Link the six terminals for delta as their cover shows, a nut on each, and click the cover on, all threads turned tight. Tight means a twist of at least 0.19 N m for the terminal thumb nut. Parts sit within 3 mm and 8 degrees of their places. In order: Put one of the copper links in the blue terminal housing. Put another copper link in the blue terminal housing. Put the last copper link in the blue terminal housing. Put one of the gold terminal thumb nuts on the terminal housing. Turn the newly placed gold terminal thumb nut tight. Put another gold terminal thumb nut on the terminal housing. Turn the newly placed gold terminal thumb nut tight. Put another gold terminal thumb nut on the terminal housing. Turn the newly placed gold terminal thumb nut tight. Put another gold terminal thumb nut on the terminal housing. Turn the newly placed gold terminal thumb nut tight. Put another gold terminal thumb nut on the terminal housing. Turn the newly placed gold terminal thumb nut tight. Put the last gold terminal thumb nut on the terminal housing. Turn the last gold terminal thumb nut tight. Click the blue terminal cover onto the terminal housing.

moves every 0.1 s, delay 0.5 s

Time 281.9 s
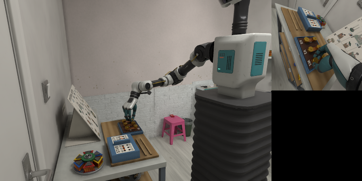C512 R490603513500600500434500425016t514531623i524562625m506562625r490541557l478541551e575545568

R501500498501530500500
R501500499501527499500
R501500499500526499500
R501500499500525499500
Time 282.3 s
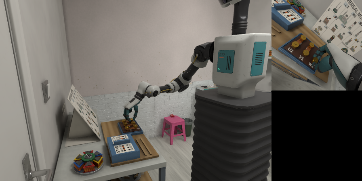C512 R490603513500600499404499473016t514531623i524562625m506562625r490543556l478542551e584557561

R501500499501525500500t507519494
R501500499501526500500
R502500499501526499500
R501500499500525499500t509519494m499488495
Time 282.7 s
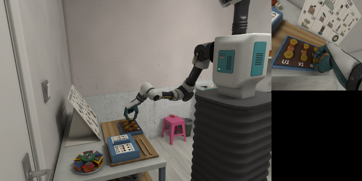C512 R490603513499600499401499512016t513531623i524562625m506562625r490544556l478542551e587570545

R501500499500525499500
R502500499500526500500t511519494m499487494
R502500499500526499500
R502500499500525499500
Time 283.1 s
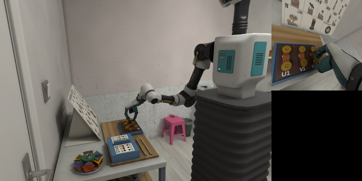C512 R490603512499600499410499544016t512531623i524561625m506563625r490544556l478542551e586576531

R502499500500525499500
R502499500501526499500
R503499500501522499500
R503499500500513500500t500518493i498494498m500484493
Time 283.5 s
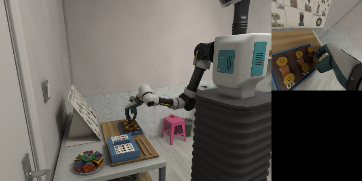C512 R490603512499600499429500570016t511531623i525561625m506563625r490544556l478542551e583578519

R503499500500505500500t496513495m500483493
Rt495513496i499496499
Rt494513495
Rt495511496i499497499m500488495
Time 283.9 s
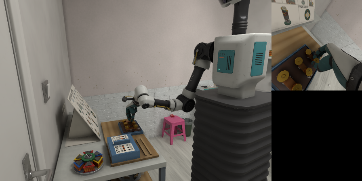C512 R490603512500600500455500589011t521534623i524557623m505563625r490544556l478542551e577578511

R503498499t498504499i500499500m500495499
R503497499t500499500i500501500m500501500
Rt500497500i500503500m500503500
Rt500496500i500505500m500504499
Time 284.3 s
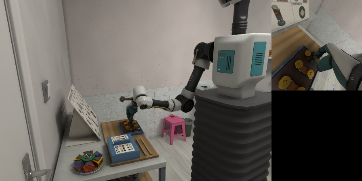C512 R490603512499600500462500593008t522536623i523555623m506563625r490544556l478542551e575577508

Rt496489500i500512500m500508499r500499502l500500502
R502498500500498500500t494491501i500511501m500504500r500498506l501498505
R501498500500487500500t494495501m500501500r500498504l500499503
R501498500500474500500i500502501r500498506l501498505
R501498499500464500500r500499505l500500503
R501498499500463501500t499504500i500497500m500496500r500499505l501499504
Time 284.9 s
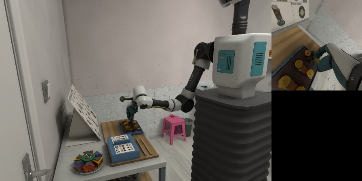C512 R490603512500600500462500593015t523533623i523559624m506566625r490544556l478542551e575577508

R501498499500474501500i500496500m500495500
Rt499504500i500496500
Rt499498500i500496500m500495500
R500498499500500500500i500496500m500495500
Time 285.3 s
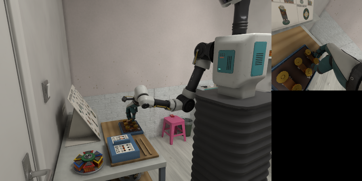C512 R490603512500600500449500586030t516525624i523570625m506570625r490541561l478540555e578578511

Ri500496500
Rt500504499i500500499m500499499
Rt500508499i500500499m500499499r500500497l500500498
Rt500507499i500501500m500500499r500500498
